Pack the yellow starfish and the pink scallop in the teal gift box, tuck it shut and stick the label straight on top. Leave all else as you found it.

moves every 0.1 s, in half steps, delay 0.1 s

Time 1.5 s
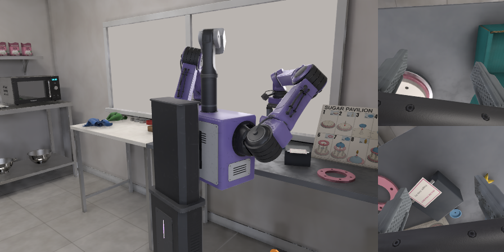C512 R603577594500600500441500581094e603519510 L513593661500600500441500581094e503497588

hold
R500494500 L500494500
R500482500e500482500 L500482500e500482500
R500464500e500464500 L500462500e500464500
R499446498e500448500 L500444500e499448498
R499434498e497442499 L499434498e498444494
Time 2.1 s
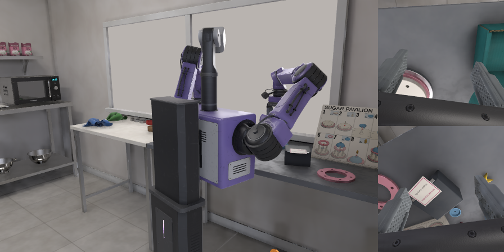C512 R604574594500600500441500581094e603516510 L513590661500600500441500581094e503494588

R499436498e497444499 L499438498e499444496
R500442500e498444501 L500442500e499446498
R500450500e500448500 L500450500e501446502
R501458502e503450501 L501458502e502448506
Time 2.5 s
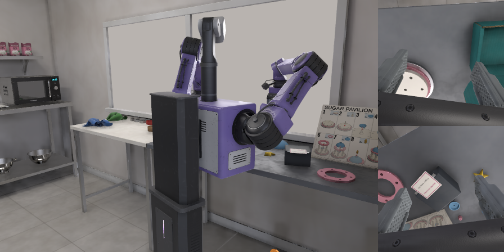C512 R603563593500600500441500581094e602507510 L513580661500600500441500581094e503485587

R500474500e504464501 L500474500e502462508
hold
hold
hold
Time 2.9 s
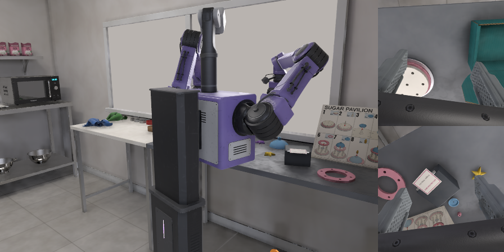C512 R603558594500600500441500581094e603500510 L513574661500600500441500581094e503478588

hold
hold
R519522528515510483500
R537544558533518466500
R549556583553524456500 L500500500
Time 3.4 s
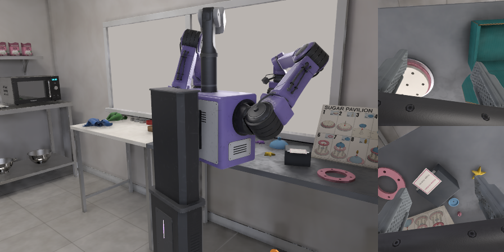C512 R604559594502600502442500582094e603500510 L513574661500600500441500581094e503478588

R549548596567522460500
R544530599582516468500
R537510597592508479500
R530486583599494490500
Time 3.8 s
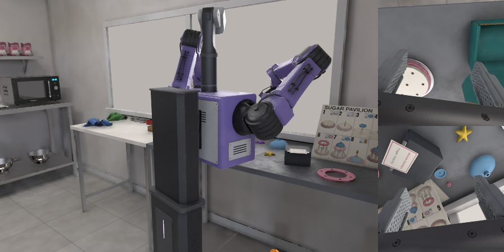C512 R612567609526591533452483586094e605502509 L513574661500600500441500581094e503478588

R528462562601480500500
R529440525596464505500
R531426486590452505500
R528424441574442502500
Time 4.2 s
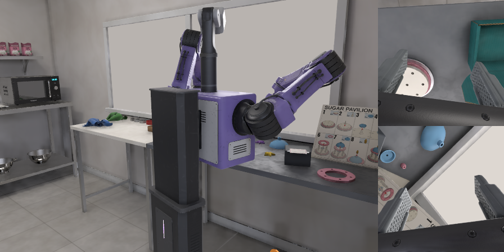C512 R618563621524559577446442561094e615509498 L513574661500600500441500581094e503478588

R515434409556438497500
R492458389530436495500e472454391
R471484381505438494500e439404427
R455526363468438493500e404366463
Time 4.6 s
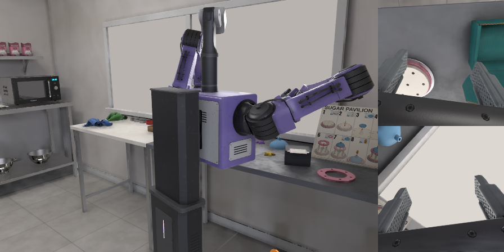C512 R621552609494528596433428517094e622516475 L513574660500600500441500581094e503478588

R454564340436444491500e384358492
R476588325408462487500
R504590320395484480500
R529572340402504474500
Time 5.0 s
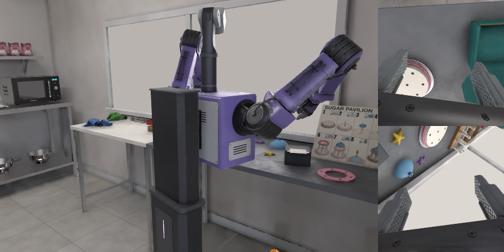C512 R614560585467551579425434511094e605495471 L513574661500600500441500581094e503478588

R543548365415516470500
R549528390432522469500e397452553
R550514407442524470500e456482499
R551504421452524469500e509508449
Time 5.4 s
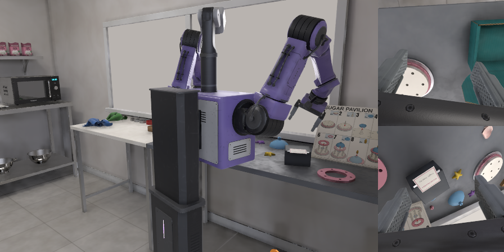C512 R620570562481587545419460543094e584481480 L513574661500600500441500581094e503478588

R552494431461524468500e539522425
R553488441469524468500e541526430
R549482449473524469500e533524444
R535484466482518476500e522518464
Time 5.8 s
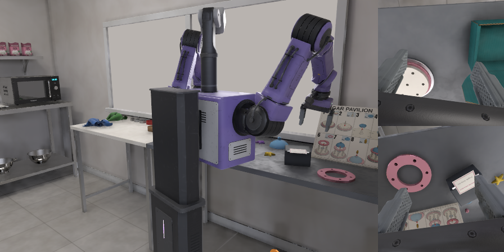C512 R628570549502597524421487560094e587483471 L513574661500600500441500581094e503478588

Re511510482
hold
hold
hold
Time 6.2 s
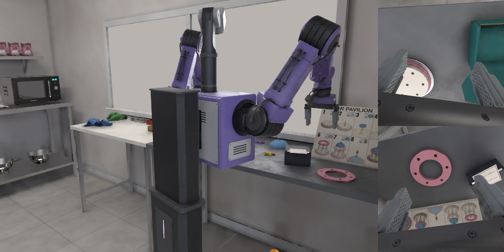C512 R633568545514598516425500567094e590485466 L513574661500600500441500581094e503478588

hold
L500500500
L508504498499502503500
L518514492495502506500e504502513
L538526486492506513500e507504523
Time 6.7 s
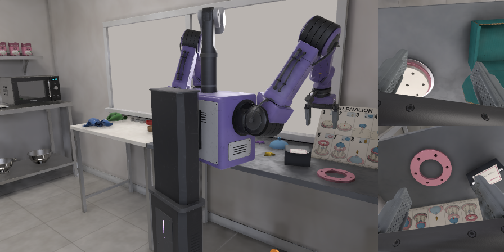C512 R633568545514598516425500567094e590485466 L513575661499600500442500581094e503478588

L556536478489508518500e507508536
L575546470490510520500e512512544
L590550461490512522500e514516552
L606552450492514521500e517520560
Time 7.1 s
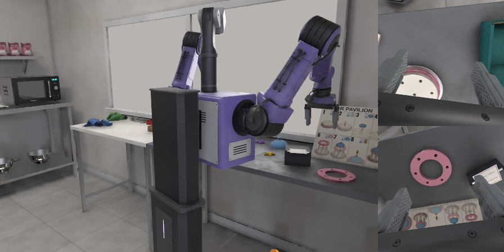C512 R633568545514598516425500567094e590485466 L523581657489599494446499584094e505480593

L622550441498516520500e518524564
L635544435502514512500e515528567
L645534429508512504500e513532567
L651520427511506494500e509534568
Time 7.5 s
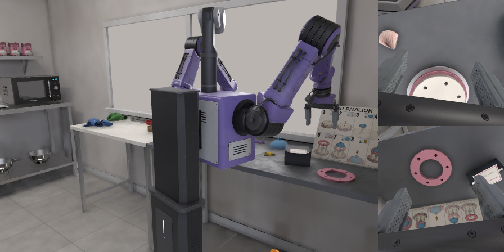C512 R633568545514598516425500567094e590485466 L543589648477597494453495588094e508483603

L654502424512502486500e505534568
L652484429513496475500e501534563
L643468436511490469500e497534558
L630456447510484465500e493532552
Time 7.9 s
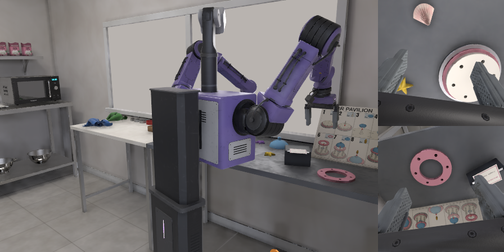C512 R633568545514598516425500567094e590485466 L569589636484599501454491588094e510489614

L612448456508482466500e492528547
L591448469504482467500e491524538
L569456478502484474500e492518528
L544470488500488481500e493512519
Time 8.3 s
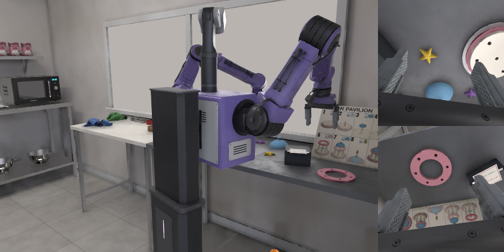C512 R633568545514598516425500567094e590485466 L587581629502600506444497583094e509494622

L521484493e495506510
L508494498
hold
L500498500
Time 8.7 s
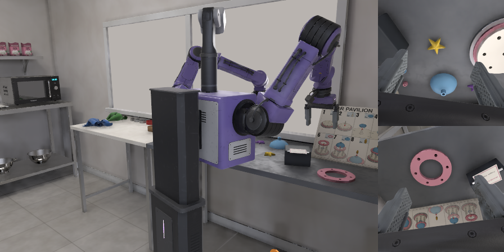C512 R633568545514598516425500567094e590485466 L592578628508599506441500581094e508495624

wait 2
L506520505500500500486
L514544510
L524576516
L532596521500498500500
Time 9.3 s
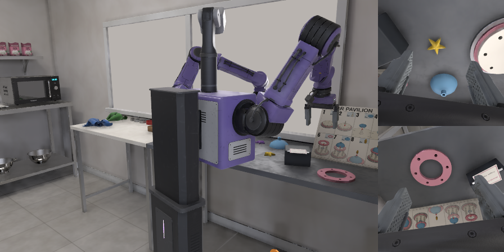C512 R633568545514598516425500567094e590485466 L592581629508599506441500581080e509496625

L534606523e557554516
L534606523e555558516
L532600521e550558514
L529592520e547556508
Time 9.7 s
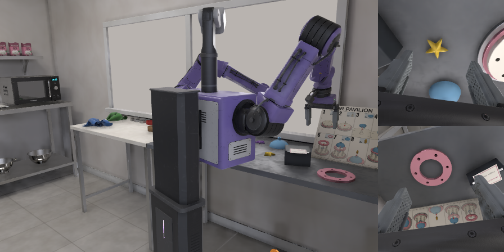C512 R633568545514598516425500567094e590485466 L598597632508600506440500580080e519505627

L524576516e537548505
L520560510e528538504
L513536507e518524503
L506518505
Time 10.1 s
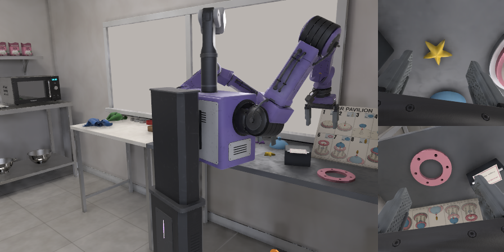C512 R633568545514598516425500567094e590485466 L602611635508600506440500580080e526513628

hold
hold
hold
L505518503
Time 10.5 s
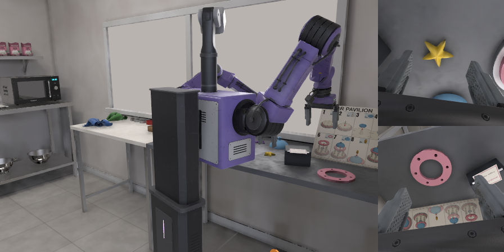C512 R633568545514598516425500567094e590485466 L603613636508599506440500580080e527515629

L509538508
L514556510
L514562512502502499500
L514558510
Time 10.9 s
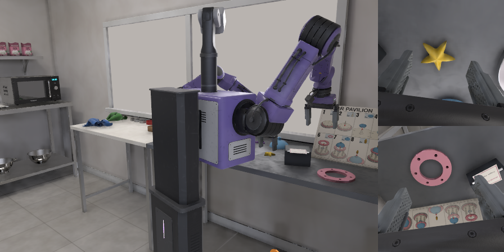C512 R633568545514598516425500567094e590485466 L604619637508599506440500580080e529518629

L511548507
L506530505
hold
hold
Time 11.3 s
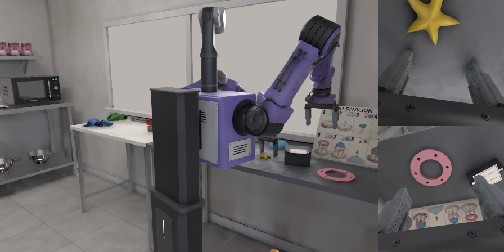C512 R633568545514598516425500567094e590485466 L606627638508599507441499581080e533524628

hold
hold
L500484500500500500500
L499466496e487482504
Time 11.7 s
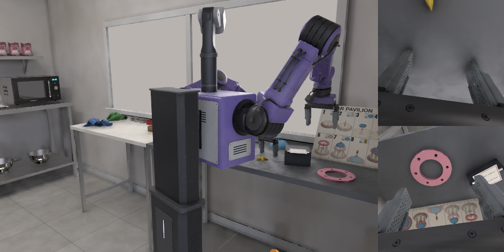C512 R633568545514598516425500567094e590485466 L606627638509599506441500581080e533524629

L488448481
L473446460
L459458442
L453472431
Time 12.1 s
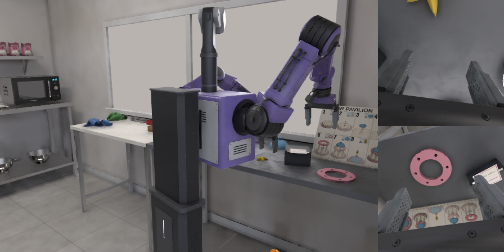C512 R633568545514598516425500567094e590485466 L604619634509599507441500581080e530519629

L457484438
L467492449
L480496471
hold
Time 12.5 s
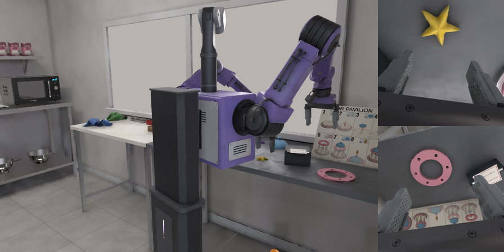C512 R633568545514598516425500567094e590485466 L597617624509599507441500581080e527510625

hold
hold
hold
L485500492500496500500
L471500482500494500500
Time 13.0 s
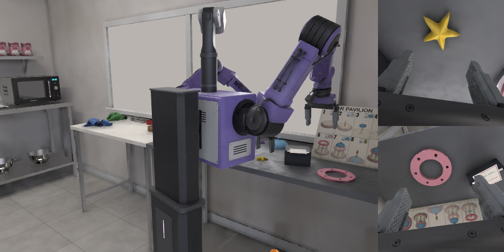C512 R633568545514598516425500567094e590485466 L596617623509599507441500581080e527509624

L455502470500492500500e482474491
L449502464500492500500
L450502468
L461500475
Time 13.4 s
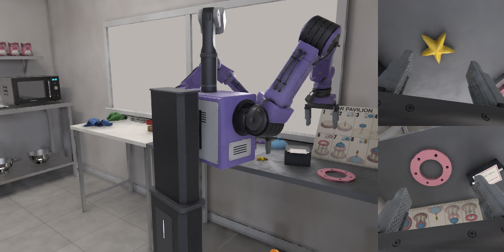C512 R633568545514598516425500567094e590485466 L589617619509599507437500578080e524505623

L474500485
hold
hold
hold
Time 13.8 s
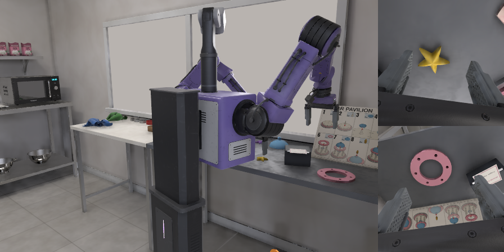C512 R633568545514598516425500567094e590485466 L585617616508599507437500577080e523502621

L509512503
L519526507
L526540509
L526544511
L519542509
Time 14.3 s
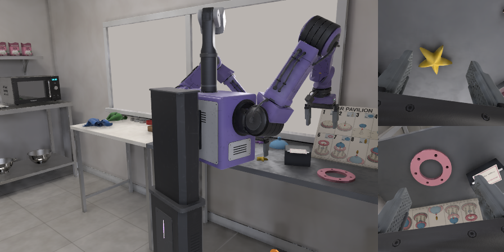C512 R633568545514598516425500567094e590485466 L588620617508599507437500578080e526505621

L513536507
L506524505
hold
hold
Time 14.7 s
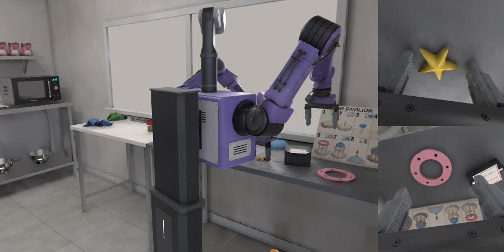C512 R633568545514598516425500567094e590485466 L590627618508599507437500577080e530510621

hold
L500500500500500500470
hold
hold
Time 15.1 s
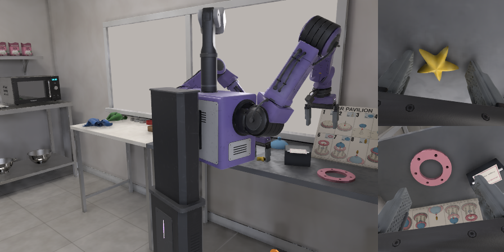C512 R633568545514598516425500567094e590485466 L590627618508599507437500578063e530510621

hold
hold
L500500500500500500495
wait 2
L500480500e488492508
L500456500
L500426500
